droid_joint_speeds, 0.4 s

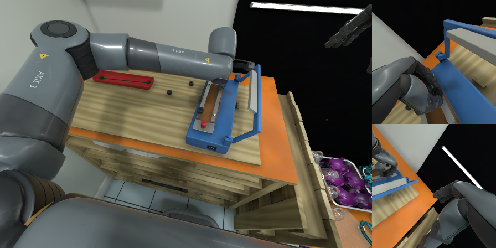R joints 46 92 -9 118 95 -85 28, 523 -303 320, 0 0 -100, 97 26 0, 96, tips 17 -13 122, 29 106 123, 6 107 125, -18 107 121. L joints 92 42 -87 100 61 -65 76, 630 -39 111, 0 0 -100, -98 19 0, 14, tips 17 -31 123, 25 -62 124, 6 -61 125, -13 -41 58. Torso joints 595. Base. Camera 123 15 482, 59 12 -80, 19 -98 0

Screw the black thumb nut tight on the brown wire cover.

[0.01, 0.00, 0.00, 0.00, 0.00, -0.01, 0.00, 0.00, 0.000, 0.000, 0.000, 0.000, 0.000, 0.000, 0.000, 0.000, 0.000, 0.000, 0.000, 0.000, -0.13, 0.14, 0.24, -0.25, 1.11, 0.65, -2.44, 1.00, 0.000, 0.000, 0.000, 0.000, 0.000, 0.000, 0.000, 0.000, 0.000, 0.000, 0.000, 0.000, -0.002, 0.000, 0.000, 0.000]
